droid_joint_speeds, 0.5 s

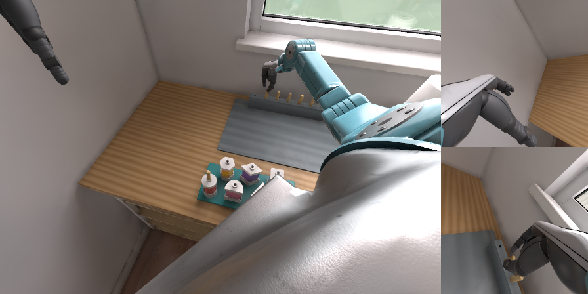R joints 23 49 8 63 44 -61 -5, 477 -628 161, 0 2 -100, 93 -36 0, 11, tips 15 29 124, 15 65 125, 7 43 74. L joints 104 5 -70 88 63 -105 74, 472 -27 499, 0 0 -100, -100 0 0, 96, tips 15 12 123, 21 -106 124, 4 -106 125. Torso joints 473. Base. Head -40 54. Camera 81 -47 661, 45 -38 -81, -64 -77 0

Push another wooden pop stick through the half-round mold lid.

[0.34, -0.07, -0.12, -0.51, -0.23, 0.20, 0.09, 0.89, 0.000, 0.000, 0.000, 0.000, 0.000, 0.000, 0.000, 0.000, 0.000, 0.00, 0.00, 0.00, 0.00, 0.00, 0.00, 0.00, 0.00, 0.000, 0.000, 0.000, 0.000, 0.000, 0.000, 0.000, 0.000, 0.000, 0.000, 0.000, 0.000, 0.000, 0.00, 0.00]
